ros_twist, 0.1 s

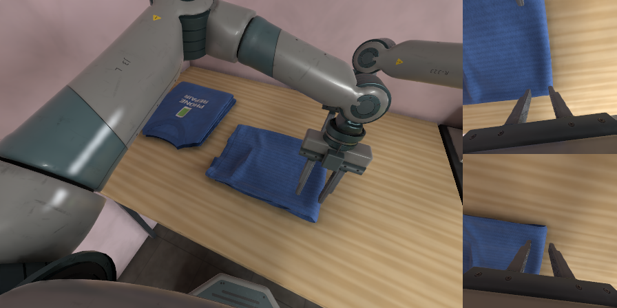R 607 -170 71, -20 3 -98, -17 -99 0, 46. L 422 -114 72, -20 4 -98, -18 -98 -1, 46. Base. Head 15 50. Camera 131 18 527, 62 17 -77, 26 -97 0

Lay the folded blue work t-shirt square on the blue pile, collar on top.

right_twist: {linear: {x: 0.000, y: 0.000, z: 0.000}, angular: {x: 0.00, y: 0.00, z: 0.00}}
right_gripper: {position: 0.046}
left_twist: {linear: {x: -0.003, y: -0.013, z: -0.002}, angular: {x: 0.00, y: 0.00, z: 0.00}}
left_gripper: {position: 0.046}
cmd_vel: {linear: {x: 0.000, y: 0.000}, angular: {z: 0.00}}
head: {pan: 0.00, tilt: 0.00}
